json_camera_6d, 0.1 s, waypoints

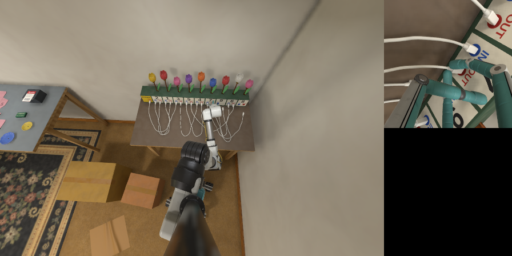R 188 -197 1288, 4 -28 96, 4 -96 -28, 35, tips 0 54 154, 9 4 199, -8 4 199. Base. Head -72 66. Camera 1991, 0 -40 -92
{"arm": {"position": [0.188, -0.197, 1.288], "rotation": [-0.998, -0.051, 0.029, 0.041, -0.960, -0.278], "gripper": 0.035, "thumb": [0.000, 0.054, 0.154], "index": [0.009, 0.004, 0.199], "middle": [-0.008, 0.004, 0.199]}, "base": [0.000, 0.000, 0.000], "head": [-1.260, 1.151]}

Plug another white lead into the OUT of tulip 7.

{"arm": {"position": [0.188, -0.197, 1.289], "rotation": [-0.998, -0.056, 0.031, 0.045, -0.959, -0.280], "gripper": 0.035, "thumb": [0.000, 0.053, 0.154], "index": [0.016, 0.008, 0.199], "middle": [-0.015, 0.008, 0.199]}, "base": [0.000, 0.000, 0.000], "head": [-1.261, 1.151]}
